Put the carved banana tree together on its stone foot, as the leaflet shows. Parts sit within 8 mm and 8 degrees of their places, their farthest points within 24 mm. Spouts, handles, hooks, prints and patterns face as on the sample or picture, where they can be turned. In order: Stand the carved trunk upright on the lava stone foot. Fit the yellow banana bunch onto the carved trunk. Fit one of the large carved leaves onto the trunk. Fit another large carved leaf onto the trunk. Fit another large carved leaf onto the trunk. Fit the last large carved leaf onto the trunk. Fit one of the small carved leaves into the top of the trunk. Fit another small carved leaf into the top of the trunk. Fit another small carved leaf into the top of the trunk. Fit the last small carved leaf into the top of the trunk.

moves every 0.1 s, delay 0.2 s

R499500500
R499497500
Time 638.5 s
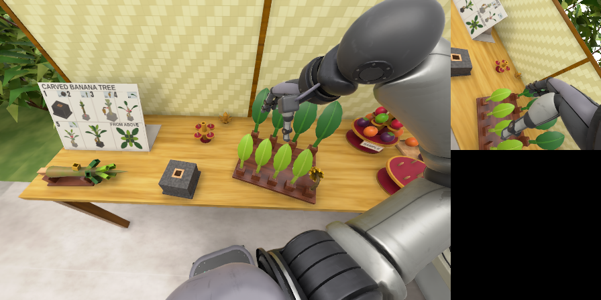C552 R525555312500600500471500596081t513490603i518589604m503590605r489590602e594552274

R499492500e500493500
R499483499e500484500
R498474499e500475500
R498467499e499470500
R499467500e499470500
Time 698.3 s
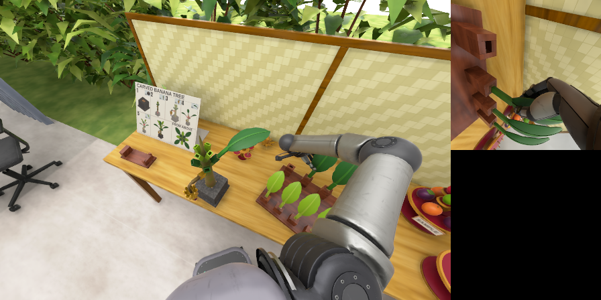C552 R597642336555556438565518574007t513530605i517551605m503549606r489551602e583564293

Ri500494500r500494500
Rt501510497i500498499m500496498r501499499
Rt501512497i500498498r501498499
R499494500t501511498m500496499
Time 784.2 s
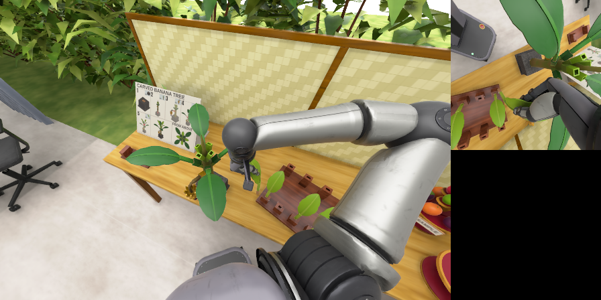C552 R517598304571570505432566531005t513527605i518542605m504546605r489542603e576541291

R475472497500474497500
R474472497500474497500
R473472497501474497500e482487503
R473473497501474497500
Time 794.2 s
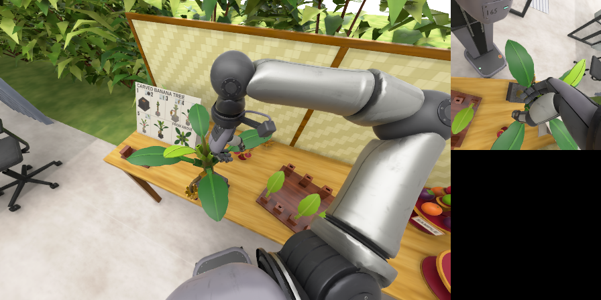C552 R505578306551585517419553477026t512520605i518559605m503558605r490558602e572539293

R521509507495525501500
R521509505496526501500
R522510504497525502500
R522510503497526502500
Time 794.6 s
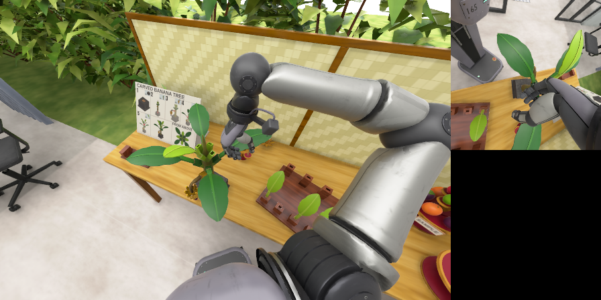C552 R512580309552586497414552497026t512520605i518559605m503558605r490558602e578543290

R522511502497526502500
R523512501498526502500
R523512500498525502500
R523513499499525503500
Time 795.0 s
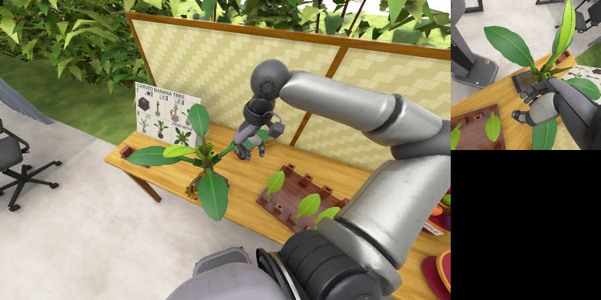C552 R519584309546586480416550520026t512520605i518559605m503558605r490558602e585549286

R523514499499525503500
R522514499499526503500
R522515498498526503500
R522515498498526503500
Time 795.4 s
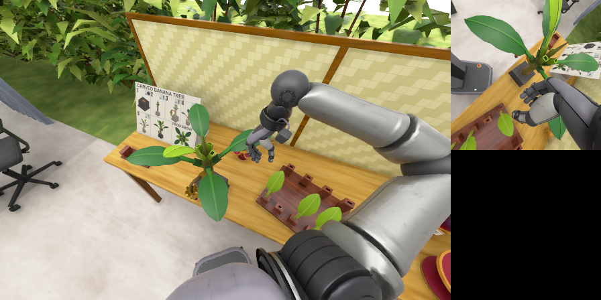C552 R526589309536587467423547542026t512520605i518559605m503558605r490558602e592557279

R522516498498525503500
R522516498499525502500
R521517498499526502500
R521518498499526502500
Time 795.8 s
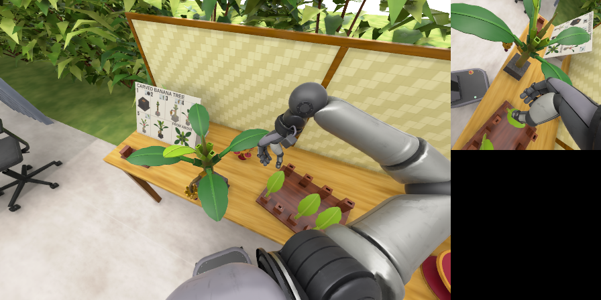C552 R532593308524588458434546560026t512520605i518559605m503558605r490558602e596564274

R521519498498526503500
R521519498498525503500
R521519498498526503500e505527471
R521519498499526502500
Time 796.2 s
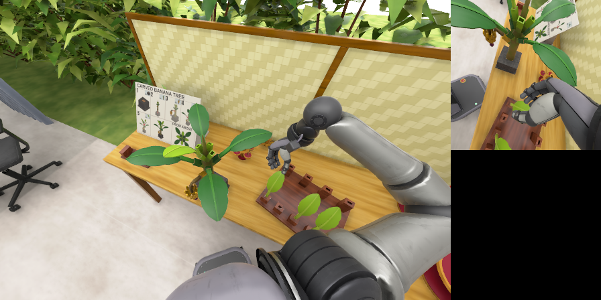C552 R539599307508587452452546575026t512520605i518559605m503558605r490558602e600574266

R520520498499526502500
R520521498499525502500
R520521498498525503500
R520521499499525503500
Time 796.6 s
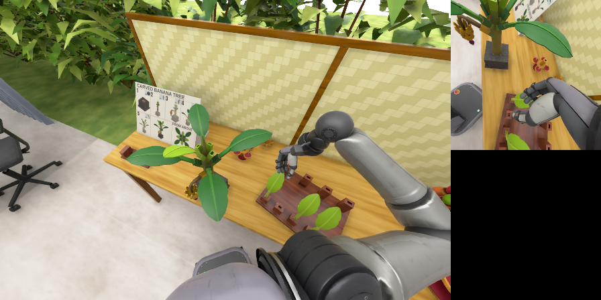C552 R546606307490587451477546586026t512520605i518559605m503558605r490558602e602585255

R520522499499526503500
R520522499499526503500
R519522498499526503500
R519522499499526503500
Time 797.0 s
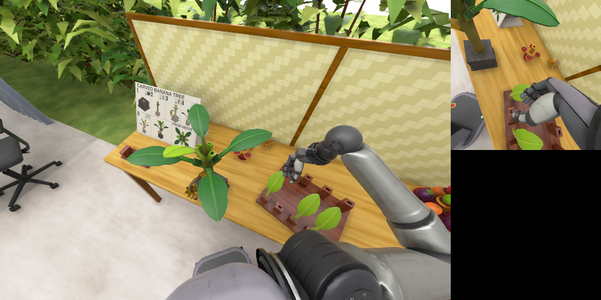C552 R552613307473585455500547588026t512520605i518559605m503558605r490558602e601592245

R519523499499526503500e492517471
R519524499499525503500e491516473
R518524500499525503500e490516474
R516525500499525503500
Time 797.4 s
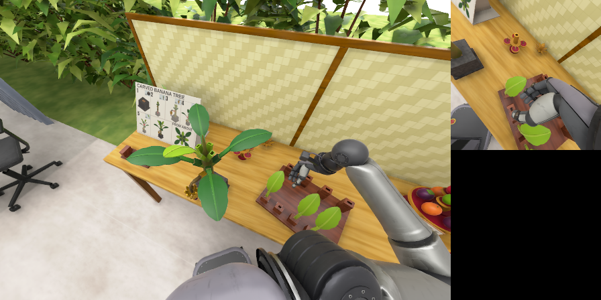C552 R558620307458583464523548585026t512520605i518559605m503558605r490558602e598597236

R514525501500526503500
R512526501500525504500
R508525502500523504500
R504523504500521503500e495504488
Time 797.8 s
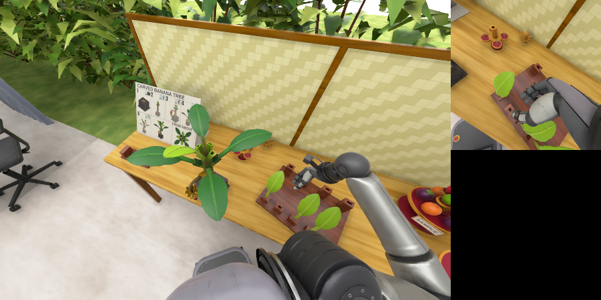C552 R563629307447581477543550575026t512520605i518559605m503558605r490558602e595601228

R497520506500516502500e501495494
R491516507501511501500e503493499
R491510505
hold
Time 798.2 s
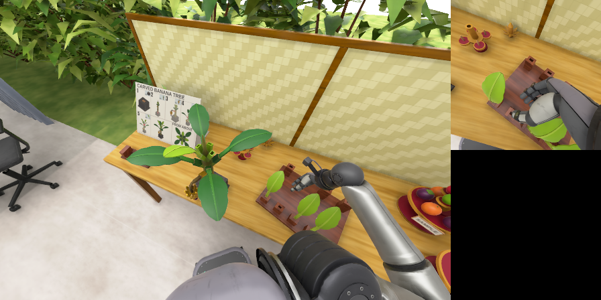C552 R563636309441580488556551565026t512520605i518559605m503558605r490558602e595601226

R496501501500501500500
hold
hold
hold
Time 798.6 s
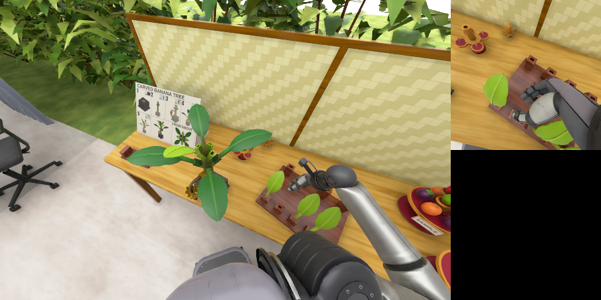C552 R562637310440580490557551564026t512520605i518559605m503558605r490558602e595600226

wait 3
R492503503
R483506506499501499500
R474509510
R470510512t500506500i500496500m500496500r500496500
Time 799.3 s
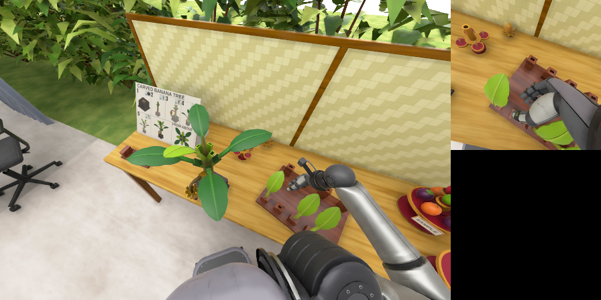C552 R561638310440580490557551564026t512520605i518559605m503558605r490558602e595600226

R472510512500500500500i500495500m500495500r500495500
R476508510t500506500i500495500m500495500r500495500
R484505506t500505500i500495500m500495500r500495500
Rt500505500i500495500m500495500r500495500
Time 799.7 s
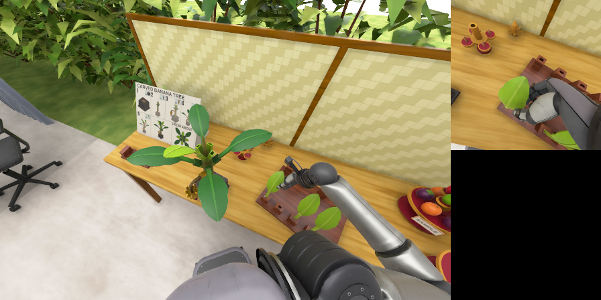C552 R551641314441580489558551563016t512525605i518554605m503553605r490554602e598598235

Rt500505500i500495500m500495500r500495500
Rt500505500i500494500m500495500r500495500
Rt500505500i500494500m500495500r500495500
Rt500501500i500494500m500500499r500495500
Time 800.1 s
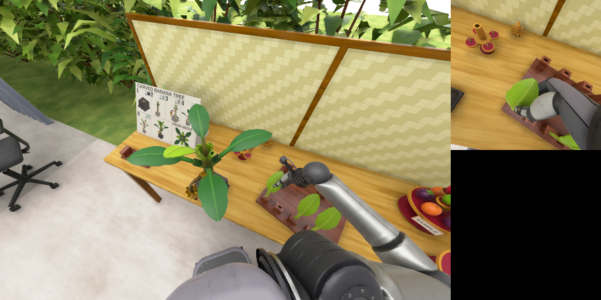C552 R549642315441580489558551563005t512530605i518548606m503548606r490548602e598598237

Rt501505498i500498499m500499499r500494500
R499499500i500499499r500499499
R499494500i500499498r500498499
R499488500r500498499
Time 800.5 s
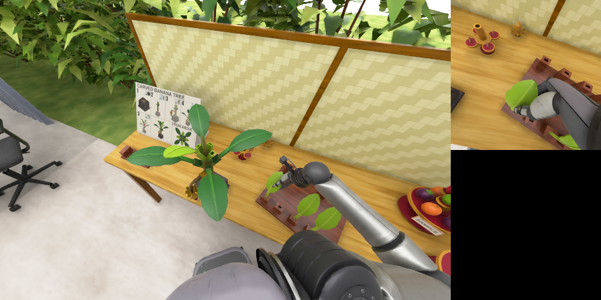C552 R549642315441580489558551564004t513529605i518545606m503547605r489544603e598598237

R499481500r500499499e500501502
R500476501e500501503
R500473501e500501504
R500474501
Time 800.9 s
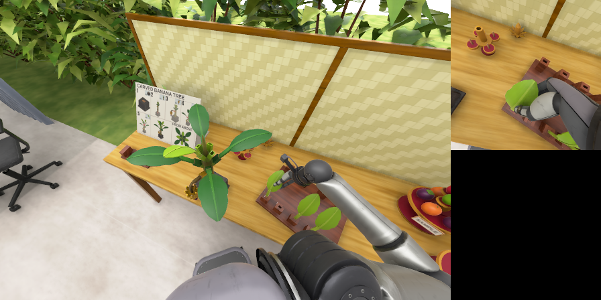C552 R549637315441580489558551564004t513530605i518546605m503547605r489546603e598598237

R499482500
R499490500
hold
R499499500
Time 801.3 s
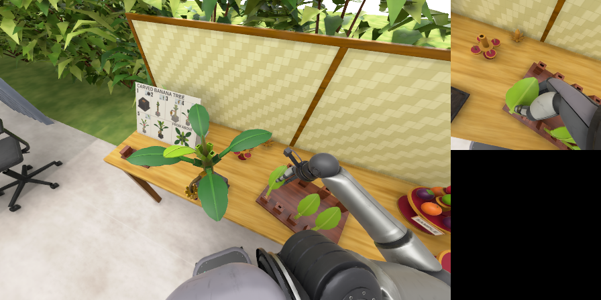C552 R550631315441580489558551564004t513530605i518547605m503547605r489545602e598598238

hold
Rt499505499r501500500
R499494500
R498485500t499504499
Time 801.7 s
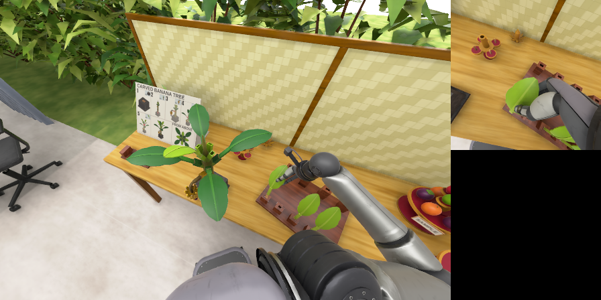C552 R550631315441580489558551564004t513531605i518547605m503547605r489545602e598598239

R496471499499499500500
R492458499499497501500i499498500
R487447498498495502500
R480440497497494503500
